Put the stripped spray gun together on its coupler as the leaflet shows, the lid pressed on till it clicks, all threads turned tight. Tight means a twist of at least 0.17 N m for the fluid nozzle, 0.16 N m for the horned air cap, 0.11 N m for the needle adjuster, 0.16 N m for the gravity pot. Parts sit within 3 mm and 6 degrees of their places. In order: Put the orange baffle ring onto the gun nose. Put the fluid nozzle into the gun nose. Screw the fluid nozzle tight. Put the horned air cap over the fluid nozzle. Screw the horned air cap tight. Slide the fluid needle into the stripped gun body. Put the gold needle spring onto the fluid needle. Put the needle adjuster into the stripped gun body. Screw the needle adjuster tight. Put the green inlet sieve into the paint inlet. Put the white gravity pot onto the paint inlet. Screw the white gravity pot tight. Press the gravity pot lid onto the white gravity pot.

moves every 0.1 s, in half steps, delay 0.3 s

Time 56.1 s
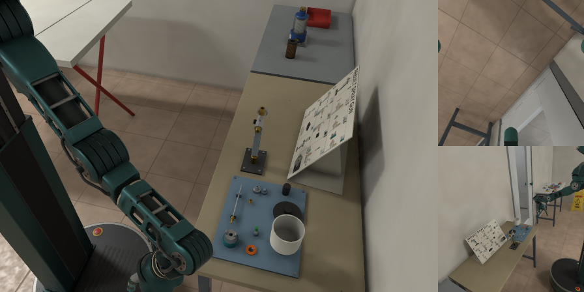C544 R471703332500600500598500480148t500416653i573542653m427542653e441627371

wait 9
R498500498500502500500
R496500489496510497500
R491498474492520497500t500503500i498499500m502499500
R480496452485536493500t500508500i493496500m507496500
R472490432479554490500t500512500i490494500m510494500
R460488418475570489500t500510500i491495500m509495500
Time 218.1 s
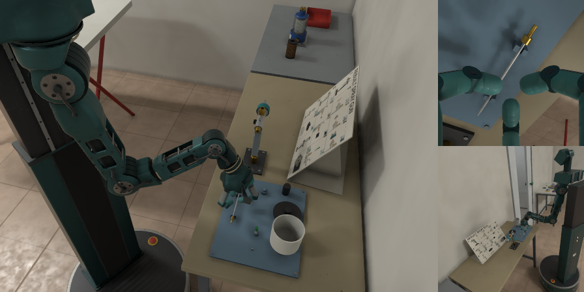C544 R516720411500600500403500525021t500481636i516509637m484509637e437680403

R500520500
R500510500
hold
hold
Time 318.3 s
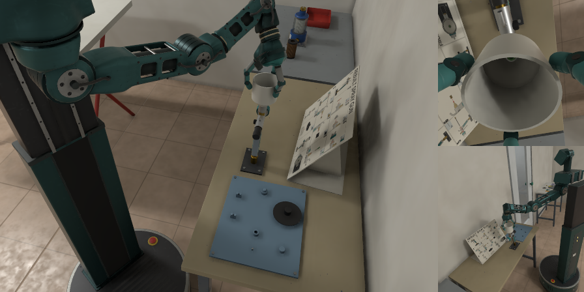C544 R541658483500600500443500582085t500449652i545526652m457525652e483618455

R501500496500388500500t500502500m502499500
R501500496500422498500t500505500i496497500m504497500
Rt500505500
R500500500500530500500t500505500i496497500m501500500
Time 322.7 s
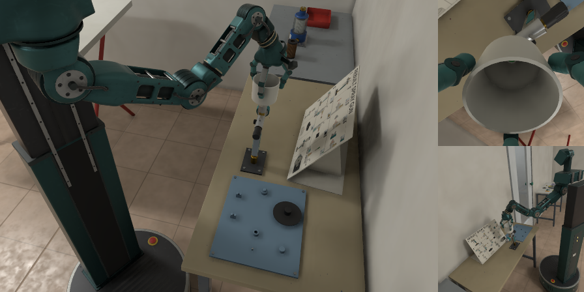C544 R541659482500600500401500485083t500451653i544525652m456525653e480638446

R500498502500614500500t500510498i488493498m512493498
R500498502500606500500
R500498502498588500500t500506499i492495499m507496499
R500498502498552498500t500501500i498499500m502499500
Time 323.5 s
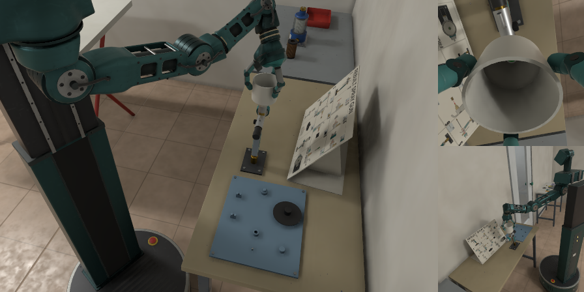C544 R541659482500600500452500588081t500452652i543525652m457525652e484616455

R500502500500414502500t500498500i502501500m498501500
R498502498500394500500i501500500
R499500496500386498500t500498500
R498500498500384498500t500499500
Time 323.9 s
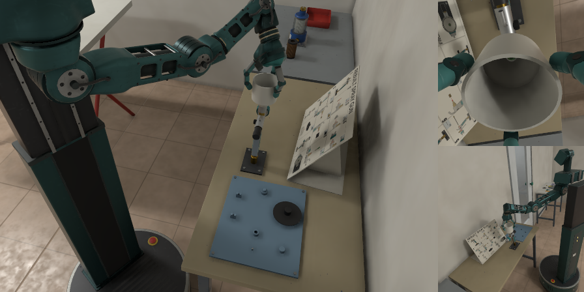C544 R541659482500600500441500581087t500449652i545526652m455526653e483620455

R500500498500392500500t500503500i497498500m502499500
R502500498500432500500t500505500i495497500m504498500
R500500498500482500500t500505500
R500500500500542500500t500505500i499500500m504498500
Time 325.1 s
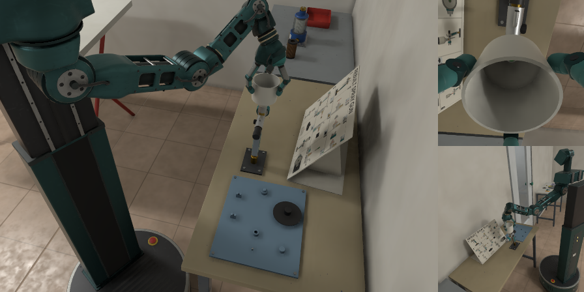C544 R541659482500600501421500561081t500452652i543525652m458524652e482625453

hold
hold
hold
Rt500504499i495497499m505497499
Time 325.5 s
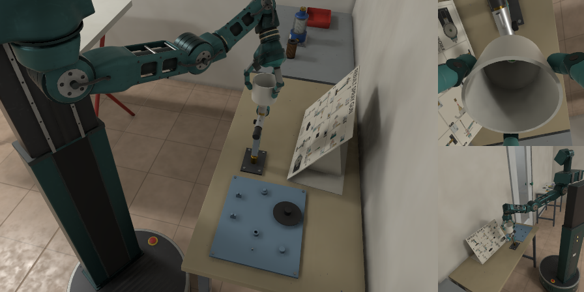C544 R541659482500600500454500589080t500452652i543525652m458524652e484615455

R500498502500498500500t500499500i500500501m499500500
Ri501500500
R500500500500492500500t500499500i501501500m499501500
R500500500500458500500t500498500i501501500m498501500
R500502500500420500500t500497500i502501500m497502500
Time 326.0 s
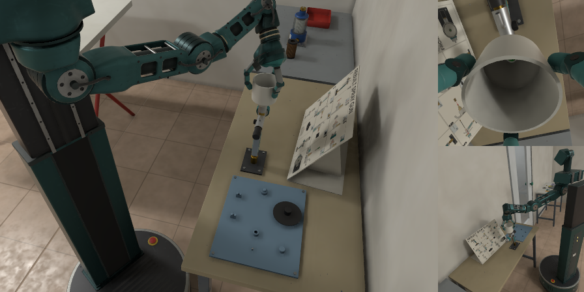C544 R541659482500600500453500589083t500451652i544525653m457525652e484615455

R498502500500394500500i502501500m498501500
R498500498500388500500
R499500496500386500500i500500499
R501500496500388498500t500502500i499499500m501499500
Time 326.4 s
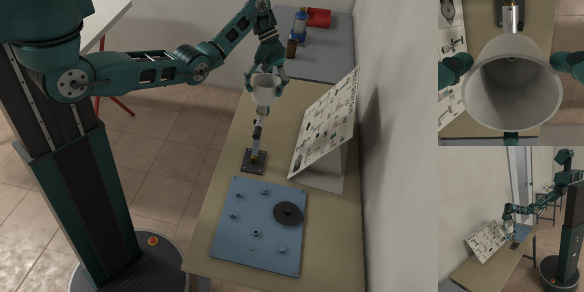C544 R541659483500600500424500565088t500448652i546526653m455526652e482624454

R502500498500422498500t500505500i496498500m504497500
Rt500505500i495497500
R500500500500530500500t500505500m504497500
R498500500500582502500t500501500i498499500m502499500
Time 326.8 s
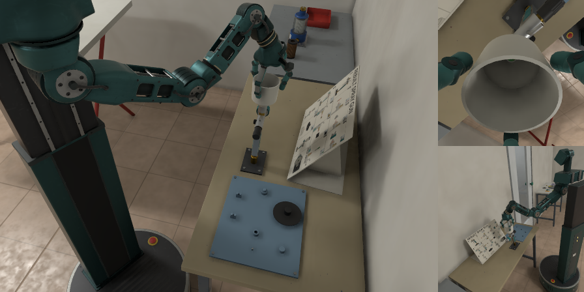C544 R540659482500600500400500500089t500448652i546527652m455526652e480637447

R498500500500610500500t500504499i494497499m507496499
R500500500500616500500t500508499i490494499m511494499
R500500500500612500500t500510498i488493498m512493498
R500498502500604500500t500509499
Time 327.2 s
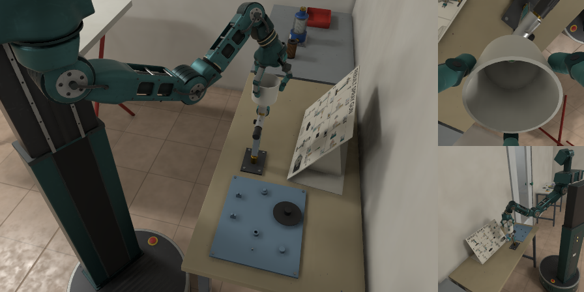C544 R541659482500600500401500511083t500452653i544525652m457525653e480636448

R500498502498582500500t500505499i494496499m506496499
R500498502498544500500t500501500i499500500m501500500
Rt500499500i501500500m499501500
Rt500498500i501501500m498501500
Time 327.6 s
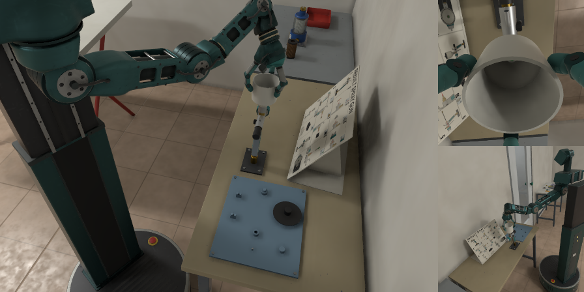C544 R541659482500600501444500583081t500453652i543525652m458524652e482622454

R500500502500480500500t500498500i502501500m498501500
R500500500500440500500t500498500i502501500m497502500
R498502500500408500500t500498500i502501500m498501500
R498500498500392500500t500498500i501500500
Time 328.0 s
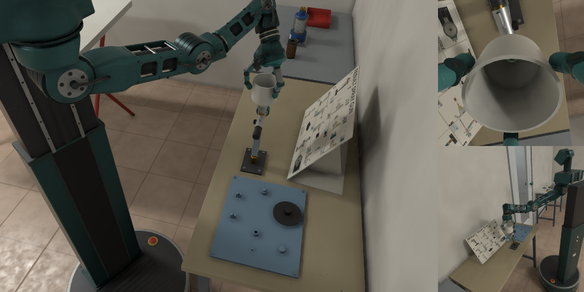C544 R541659482500600500454500589084t500451652i545526652m457525652e484616455

R498500498500386500500
R499500496500384500500i499500500
R501500496500398500500t500504500i496498500m503498500
R502500498500442498500t500505500i495497500m504497500
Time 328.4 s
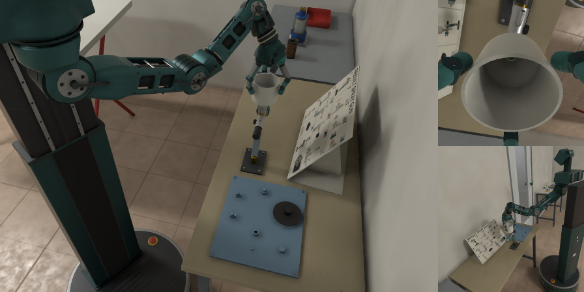C544 R541659483500600500409500541089t500448652i546527652m454526652e480630452

R500500500500494500500t500505500
R498500500500554500500t500505500i500500501m501500500
R500500500500594500500t500502500i497498500m503498500
R500500500500614500500t500506499i492495499m508495499
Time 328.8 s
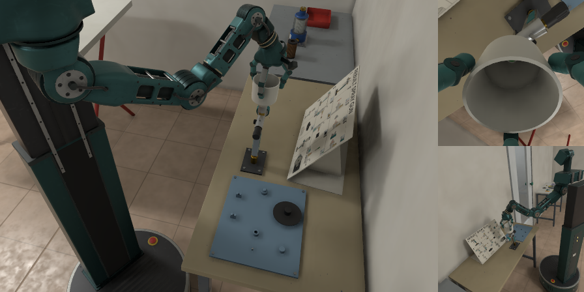C544 R541659482500600500401501486084t500451652i544525652m456525652e480638446

R498500502500614500500t500509499i487492498m513493498
R500500500500608500500
R500500502500600500500t500508499i489494499m510495499
R500500502498568500500t500503500i496498500m504498500
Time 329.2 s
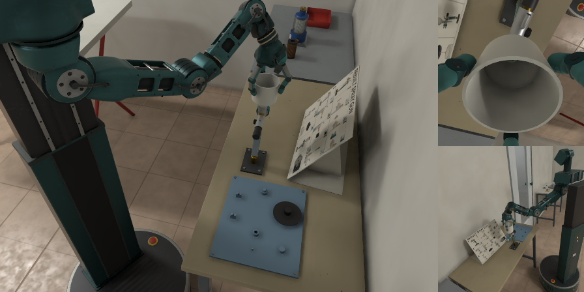C544 R541659482500600501412500548082t500452652i543525652m457525652e480632451

Rt500499500i501500500m499500500
R500500502500504502500t500498500i501501500m499501500
R500500500502496502500t500498500i501501500m498501500
R500500500500464500500t500498500i502501500m498501500
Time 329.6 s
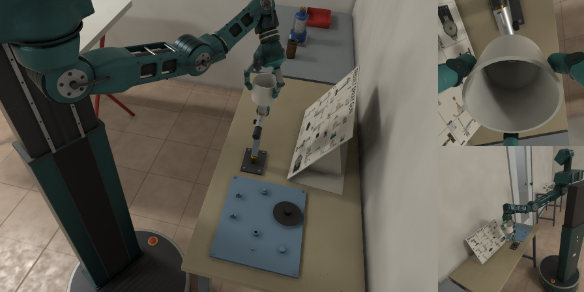C544 R541659482501600500453501589082t500452653i543525653m457525652e484617455

R500500500500426500500t500498500i502501500m498501500
R498502500500398500500
R498500498500388500500t500499500
R498500498500386500500t500499500i499500500
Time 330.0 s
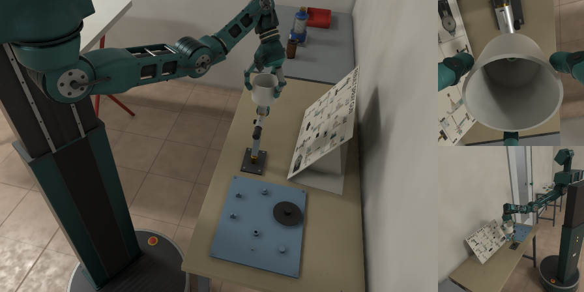C544 R541659482500600500440500580087t500449653i546526652m455526652e483618455

R500500498500386500500t500501500m501500500
R501500496500414498500t500505500i496497500m504497500
R500500498500458498500
R500500500500520500500t500505500i496498500m504497500
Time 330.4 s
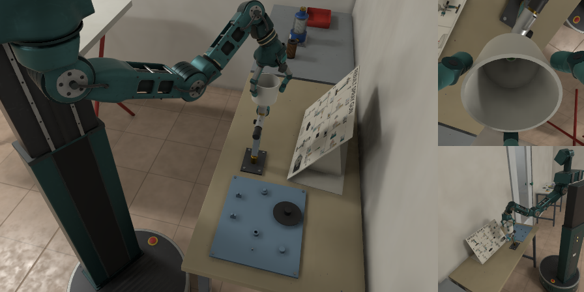C544 R540659483500600500401500514089t500448653i546527652m455526652e480634449

R500500500500574502500t500501500i499499500m501499500
R500500500500606500500t500504499i494497499m506496499
R500500500500616500500t500508499i490494499m511494499
R500500502500612500500t500510498i488493498m513493498
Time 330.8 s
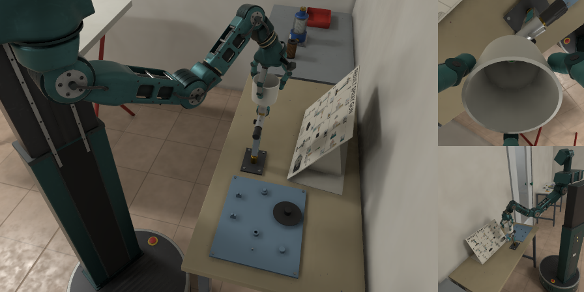C544 R541659482500600500400500498083t500451653i544525653m456525652e480638446

R500498502500604500500
R500498502498586500500t500506499i492496499m507496499
R500498502498550500500t500501500i498499500m501499500
Rt500499500i501500500m499501500
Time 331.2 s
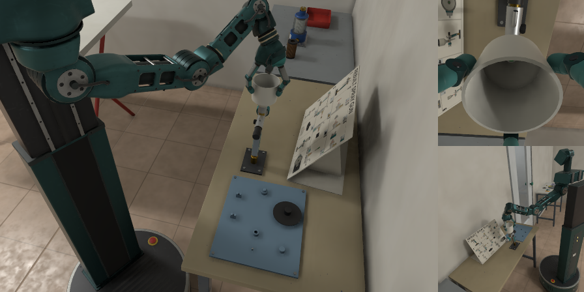C544 R541659482500600501429499570081t500452652i543525652m458524652e481627453

Rt500499500i501501500m498501500
R500500500500486500500t500498500i502501500m498501500
R500500500500450500500t500498500i502501500m498501500
R500502500500414500500t500498500i502501500
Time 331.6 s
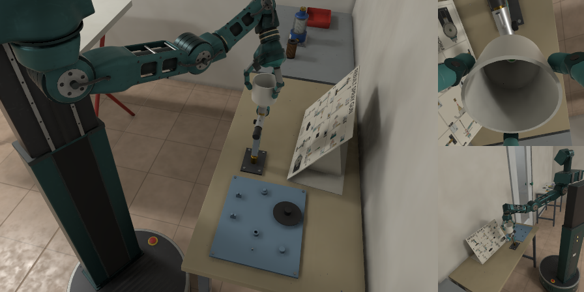C544 R540659482500600500454500589084t500450652i544525652m457525652e484616455

R498500500500394500500
R498500498500386500500t500499500
R499500496500384500500i499500500
R501500496500392500500t500503500i497499500m502499500
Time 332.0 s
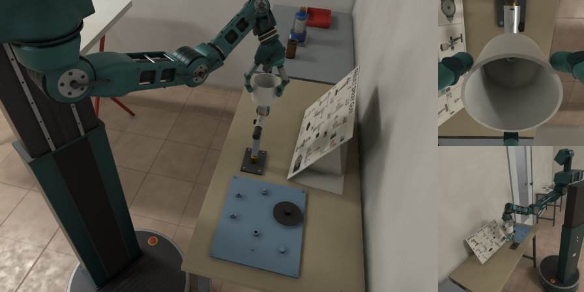C544 R541659483500600500422500562088t500448652i546527652m455526652e482625453

R502500498500432498500t500505500i496497500m504497500
R500500500500482500500t500505500i496497500
R498500500500542500500t500505500i496497500m501500500
R498500500500588500500t500502500i497498500m503498500
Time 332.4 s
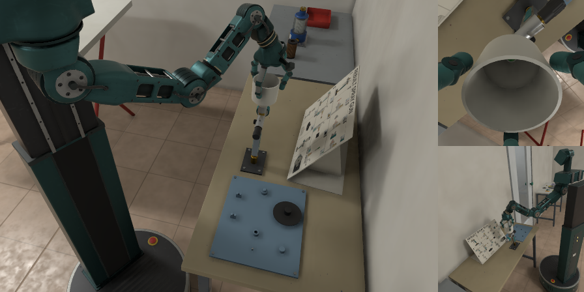C544 R540659482500600500401500490086t500449652i545526652m455526652e480637447

R500500500500612500500t500505499i493496499m508496499
R500500502500616500500t500509498i489494498m512493498
R500500502500610500500i488493498m512493498
R500500502500604500500t500509499
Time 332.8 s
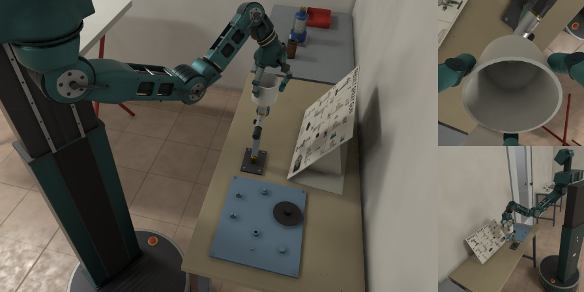C544 R541659482500600500403500525083t500451653i543525652m456525652e480636448

R500498502498576500500
R500498502498538500500
hold
hold
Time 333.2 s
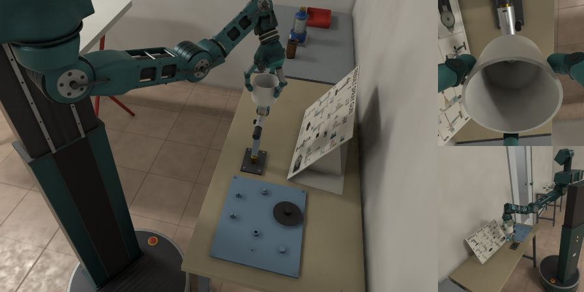C544 R541659482500600501446499584081t500452652i543525652m458524652e483621454

Ri489494499m510494499
Rt500504500i495497500m505497500
R500500502500498500500t500499500i501500500m500500501
Rm499500500
R500500502500492500500t500499500i501501500m499501500
R500500500500458500500t500498500i502501500m498501500
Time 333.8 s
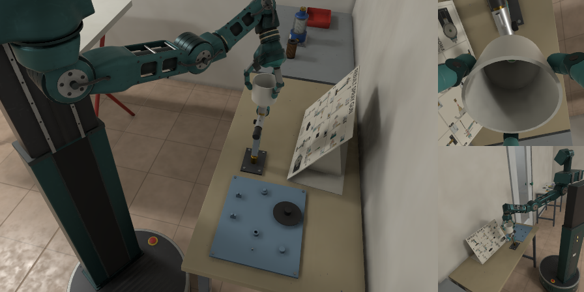C544 R541659482500600500454500589081t500452652i543525652m458524652e484615455

R500500500500420500500t500498500i502501500m498501500
R498502498500396500500i502501500
R498500498500388500500t500499500i501500500
R501500496500384500500
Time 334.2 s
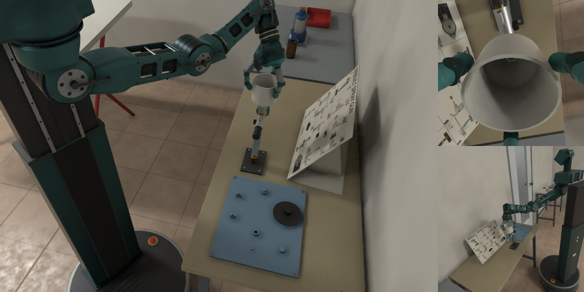C544 R541659482500600500444500583086t500449652i545526652m456525653e483619455

R501500496500388500500t500502500i498499500m501499500
R500500498500422498500t500505500i496497500m504498500
R500500500500468498500t500505500
R500500500500530500500t500505500i496497500m504498500
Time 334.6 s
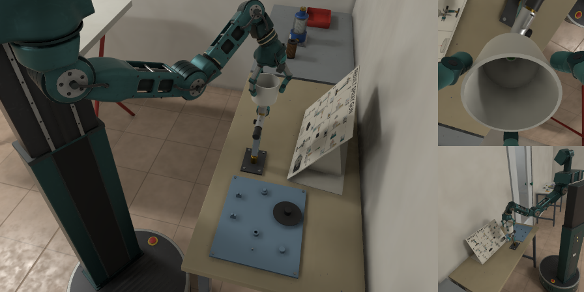C544 R540659483500600500402500520089t500448652i546527652m455526653e480635449

R500502500500582502500t500502500
R500500500500610500500t500505499i493496499m508495499
R500500500500616500500t500509499i488493498m512493498
R500500500500612500500m512493498
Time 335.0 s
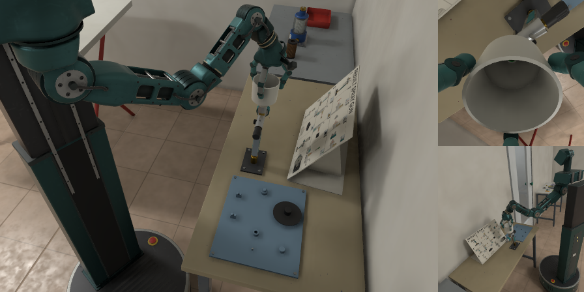C544 R541659482500600500400500494083t500451653i544525652m457525653e480638447

R500500502500604500500t500509499
R500500502498582500500t500505499i494496499m506496499
R500500500498544500500t500501500i499500500m501500500
R500500500500512500500t500499500i501500500m499501500
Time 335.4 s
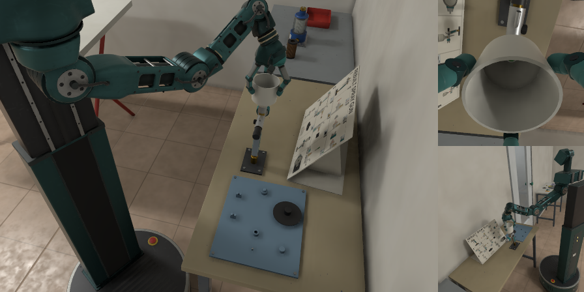C544 R541659482500600501425499566081t500452652i543525652m458524652e481626453

Rt500498500i501501500m498501500
R500500502500480502500t500498500i502501500m498501500
R500500502500444502500t500498500i502501500m498501500
R500500500500412500500m498501500
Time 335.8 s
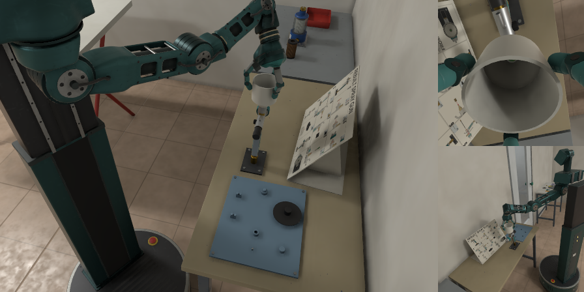C544 R541659482501600500454500589083t500450652i544525652m457525652e484616455

R498500498500394498500
R499500496500388498500t500499500
R499500496500384500500
R500500498500394500500t500504500i497498500m503498500
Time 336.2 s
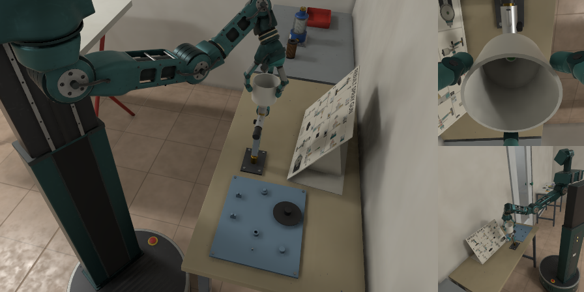C544 R541659483500600500426500568088t500448652i546526652m455526652e482625453

R502500498500436500500t500505500i495497500m504497500
R500500498500488500500t500505500
R500500500500548500500t500505500i500500501m501500500
R498500502500592500500t500503500i496498500m505497500
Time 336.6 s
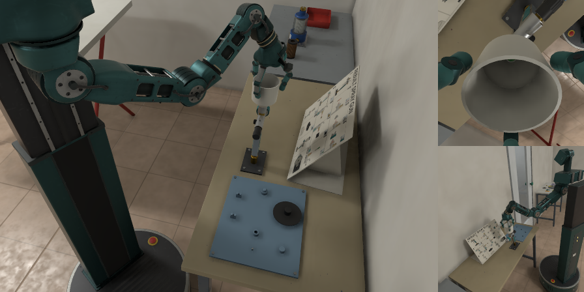C544 R540659482500600500400500495088t500448652i546526652m455526652e480638447

R498500502500614500500t500506499i491495499m509495499
R498500502500616500500t500509499i486492498m513493498
R500500500500608500500i488493498
R500500502500600500500i489494499m510494499
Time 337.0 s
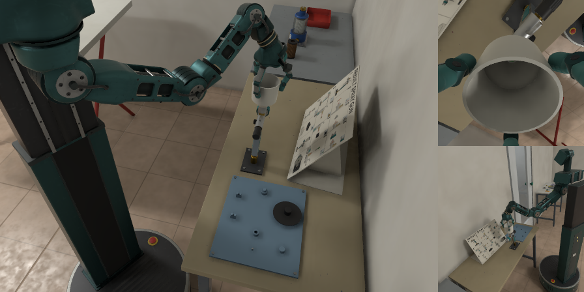C544 R541659482500600500402500517083t500451653i544525653m457525653e480635449

R500500500498570500500t500504500i495497500m504498500
R500500500498532500500t500499500i501500500m499500500
Rm499501500
Rt500498500i501501500m498501500
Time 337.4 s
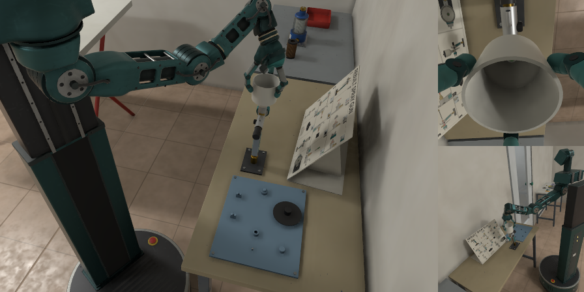C544 R541660482500600501441500581081t500452653i543525652m458524652e483621454

R500500500500470502500t500498500i502501500m498501500
R500500502500432502500t500498500i502501500m498501500
R498500500500404500500
R498500498500392498500t500499500
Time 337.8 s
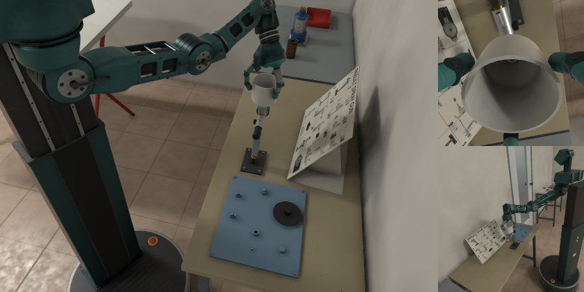C544 R541660482501600500453500588085t500450653i544526653m457525653e484616455

R499500496500388500500
R500500498500386500500
R502500498500406500500t500505500i496498500m504498500
R500500498500448498500
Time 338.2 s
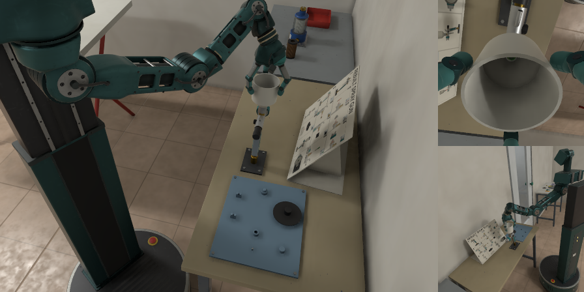C544 R540659483500600500411500546088t500448653i546527653m455526653e480631451

R500500498500506500500t500505500i496498500m504498500
R498500500502564500500t500501500i499500500m501500500
R498500500502602500500t500504499i495497499m505497499
R500500500500614500500t500508499i491495499m510494499
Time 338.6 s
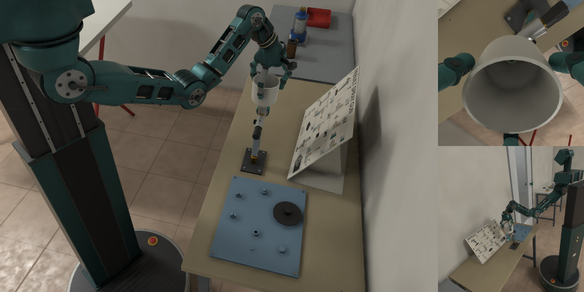C544 R541659482500600500401500485084t500451653i544526653m457525653e480638446

R500500502498614502500t500510498i488493498m513493498
R500498502498606500500
R500498500500594500500m511494498
R500498500500558500500
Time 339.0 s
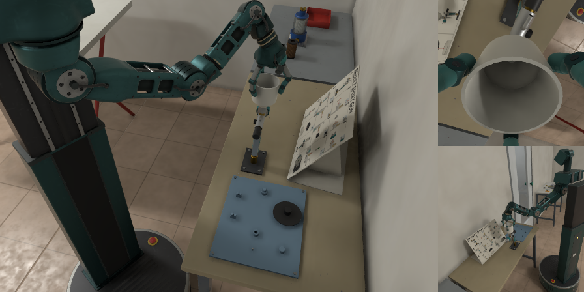C544 R541660482500600501410500543082t500452652i543525652m458524652e480632451

R500498500500524500500
hold
hold
Rt500507499i491495499m508495499
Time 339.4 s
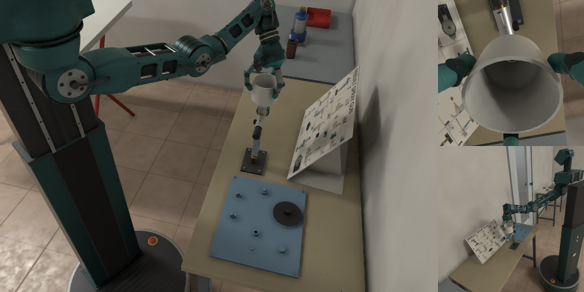C544 R541660482500600500452500588081t500452652i543525652m459524652e484616455

R500498502500498500500t500502500i497498500m503498500
Rt500499500i501500500m499500500
R500498502500492500500t500499500i501501500m499501500
R500500500500458500500t500499500i501501500m498501500
R498500500500422500500t500498500i502501500m498501500
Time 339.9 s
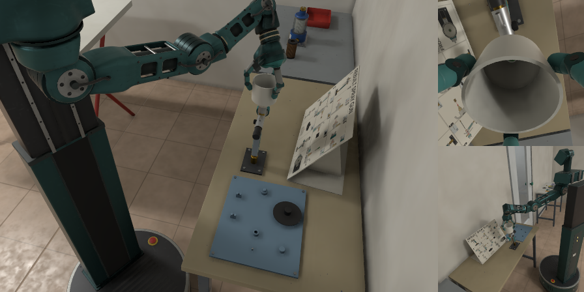C544 R541660482500600500454500589081t500451652i543525652m458524653e484616455

R498502498500400500500t500498500m498501500
R498500498500390500500m498501500
R500502498498386500500t500499500i500500499m498501500
R500500498498386498500t500501500i499499500m501499500
